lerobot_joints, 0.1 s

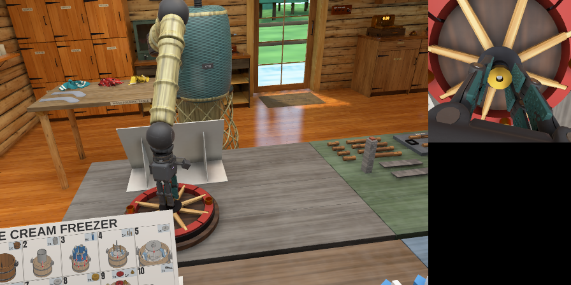R joints 112 -4 -17 74 26 -42 97, 891 -313 90, 0 0 -100, 87 -50 0, 31. Torso joints 746. Base. Camera 1771 -343 696, -88 20 -43, 24 97 -5
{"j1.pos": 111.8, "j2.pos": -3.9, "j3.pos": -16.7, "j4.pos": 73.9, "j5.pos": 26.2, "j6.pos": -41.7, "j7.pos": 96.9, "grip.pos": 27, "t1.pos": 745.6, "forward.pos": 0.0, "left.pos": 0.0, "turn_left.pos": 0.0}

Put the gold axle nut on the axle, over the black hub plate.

{"j1.pos": 110.4, "j2.pos": -7.4, "j3.pos": -22.0, "j4.pos": 73.6, "j5.pos": 33.9, "j6.pos": -43.9, "j7.pos": 118.5, "grip.pos": 19, "t1.pos": 745.6, "forward.pos": 0.0, "left.pos": 0.0, "turn_left.pos": 0.0}
